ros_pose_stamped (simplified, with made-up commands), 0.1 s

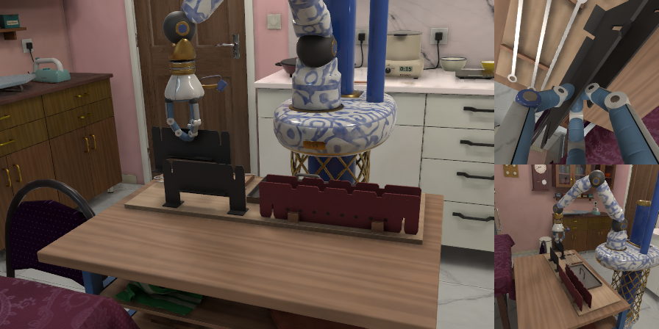R 435 -223 175, 0 0 -100, 100 2 0, 0, tips 0 -11 145, 5 2 145, -5 2 146. Base. Camera 1452 349 482, -88 -36 -32, -37 93 -4
pose: {position: {x: 0.4350, y: -0.2230, z: 0.1747}, orientation: {x: 0.700, y: 0.715, z: 0.001, w: 0.000}}
gripper: {position: 0.0000}
thumb: {thumb_x: 0.0000, thumb_y: -0.0109, thumb_z: 0.1454}
index: {index_x: 0.0055, index_y: 0.0022, index_z: 0.1453}
middle: {middle_x: -0.0045, middle_y: 0.0021, middle_z: 0.1458}
base: {forward: 0.0000, left: 0.0000, turn_left: 0.000}

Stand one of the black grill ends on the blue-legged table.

pose: {position: {x: 0.4433, y: -0.2080, z: 0.2269}, orientation: {x: 0.727, y: 0.687, z: 0.000, w: -0.001}}
gripper: {position: 0.0277}
thumb: {thumb_x: 0.0000, thumb_y: 0.0116, thumb_z: 0.1309}
index: {index_x: -0.0220, index_y: -0.0132, index_z: 0.1201}
middle: {middle_x: 0.0243, middle_y: -0.0144, middle_z: 0.1194}
